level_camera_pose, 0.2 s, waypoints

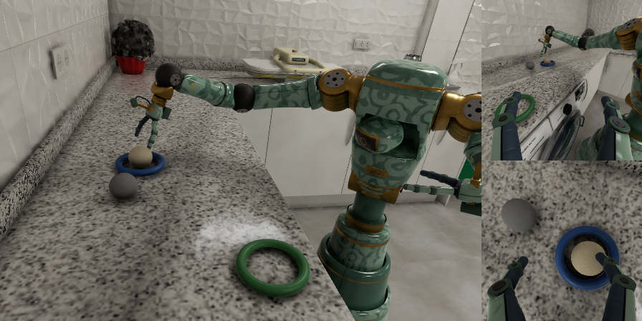R -224 343 790, -34 90 -26, -60 0 80, 74, tips 0 -43 97, 0 42 97. L 329 253 497, -73 18 66, 68 7 73, 83, tips 0 50 96, 0 -49 97. Camera 448, 4 44 90, 100 -8 0
R444586448466590474440500580074t500500500i500500500 L582563374427518566568507573083t500500500i500500500

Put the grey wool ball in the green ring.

R445585436465589472437500578074 L582563374427518566568508573083
